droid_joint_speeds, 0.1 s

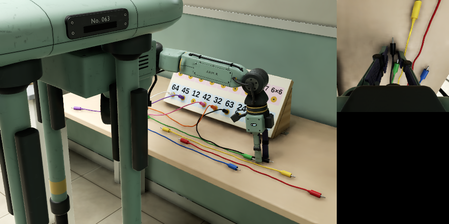R joints -39 93 93 119 -91 -75 -1, 636 -194 22, 4 -18 -98, -98 -19 0, 26. Torso joints 612. Base. Camera -395 -631 636, 72 57 -40, 63 -77 3

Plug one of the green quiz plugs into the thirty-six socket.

[0.00, 0.00, 0.00, 0.00, 0.00, 0.00, 0.00, 0.79, 0.000, 0.000, 0.000, 0.00]
